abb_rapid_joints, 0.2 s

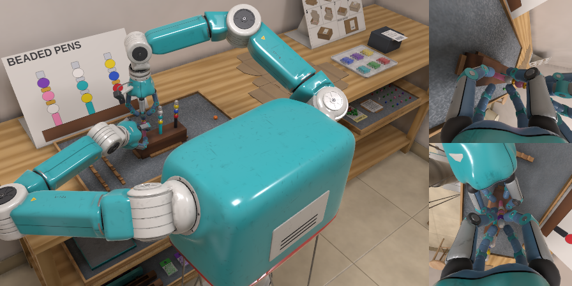R joints 123 21 -100 71 127 -77 98, 467 35 178, -1 0 -100, 85 -53 0, 20, tips 0 -17 124, 16 0 123, 0 17 124, -17 0 123. L joints 63 57 -61 124 -125 36 72, 462 50 109, 40 -75 -52, 81 2 59, 31, tips 0 22 123, 22 0 123, 0 -22 123, -22 0 123. Torso joints 338. Base. Camera -418 564 930, 56 -52 -65, -65 -76 6
T_ROB_R: MoveAbsJ [123.4,20.7,-100.1,70.7,127.3,-77.2,97.7], vmax, fine, tool0;
T_ROB_R: g_MoveTo 20.2;
T_ROB_R: Set_thumb [0.0,-16.7,123.6];
T_ROB_R: Set_index [16.5,0.0,123.4];
T_ROB_R: Set_middle [0.0,16.9,123.7];
T_ROB_R: Set_ring [-16.6,0.0,123.1];
T_ROB_L: MoveAbsJ [62.5,57.4,-61.4,123.9,-124.6,36.3,72.3], vmax, fine, tool0;
T_ROB_L: g_MoveTo 31.0;
T_ROB_L: Set_thumb [0.0,22.4,122.9];
T_ROB_L: Set_index [22.4,0.0,122.9];
T_ROB_L: Set_middle [0.0,-22.0,123.3];
T_ROB_L: Set_ring [-22.1,0.0,123.1];
Set_torso [337.6];
Set_base [0.0,0.0,0.0];

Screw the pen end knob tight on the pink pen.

T_ROB_R: MoveAbsJ [120.7,21.2,-95.6,71.0,122.8,-79.8,72.7], vmax, fine, tool0;
T_ROB_R: g_MoveTo 20.4;
T_ROB_R: Set_thumb [0.0,-17.2,123.8];
T_ROB_R: Set_index [16.9,0.0,123.5];
T_ROB_R: Set_middle [0.0,16.9,123.6];
T_ROB_R: Set_ring [-17.0,0.0,123.0];
T_ROB_L: MoveAbsJ [62.3,56.0,-61.6,122.8,-125.5,36.5,72.3], vmax, fine, tool0;
T_ROB_L: g_MoveTo 31.6;
T_ROB_L: Set_thumb [0.0,22.5,122.9];
T_ROB_L: Set_index [22.5,0.0,122.8];
T_ROB_L: Set_middle [0.0,-22.7,123.3];
T_ROB_L: Set_ring [-21.9,0.0,123.1];
Set_base [-0.2,0.0,0.0];
